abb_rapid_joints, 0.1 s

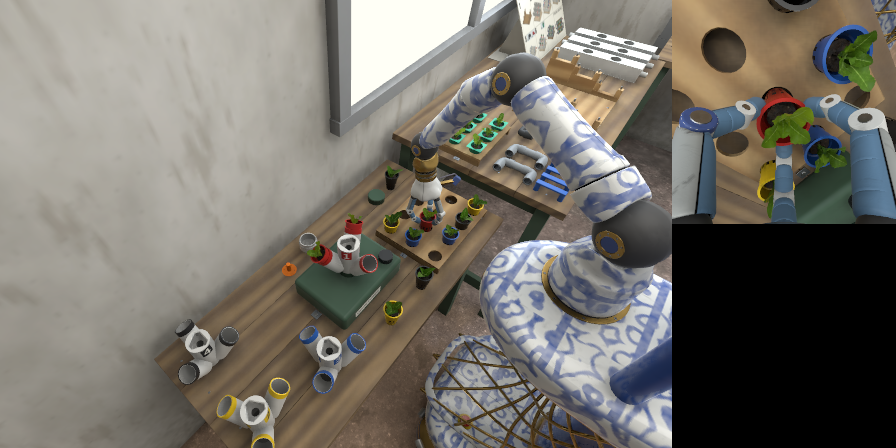R joints 24 65 8 88 -14 42 -117, 478 -149 76, -24 4 -97, -32 94 12, 40, tips 0 -28 146, 24 15 146, -24 14 146. Torso joints 576. Base. Camera 158 604 980, 44 -47 -77, -75 -66 -3
MoveAbsJ [24.3,64.6,8.1,87.9,-14.4,42.3,-117.5], vmax, fine, tool0;
g_MoveTo 40.1;
Set_thumb [0.0,-27.7,146.3];
Set_index [24.5,14.7,145.9];
Set_middle [-24.2,14.0,146.1];
Set_torso [576.0];
Set_base [0.0,0.0,0.0];

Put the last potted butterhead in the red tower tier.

MoveAbsJ [23.6,59.6,7.6,91.2,-12.8,43.6,-119.0], vmax, fine, tool0;
g_MoveTo 25.4;
Set_thumb [0.0,-19.3,143.6];
Set_index [15.1,9.0,142.4];
Set_middle [-15.1,8.5,142.5];
Set_base [0.1,0.1,0.0];
